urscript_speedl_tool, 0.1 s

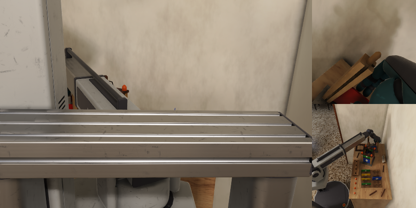R -397 432 1327, -1 100 -1, 7 1 100, 16, tips 15 32 122, 24 63 123, 7 63 123, -8 30 75, -18 31 65. Base. Camera 1492, 1 33 95, 100 -3 0

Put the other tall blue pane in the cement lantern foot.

speedl(in_tool([0.001, 0.000, -0.102, 0.00, 0.00, 0.00]), a=5)
rq_move(191)
set_thumb([0.000, 0.000, 0.000])
set_index([0.000, 0.000, 0.000])
set_middle([0.000, 0.000, 0.000])
set_ring([0.000, 0.000, 0.000])
set_little([0.000, 0.000, 0.000])
set_base([0.000, 0.000, 0.00])
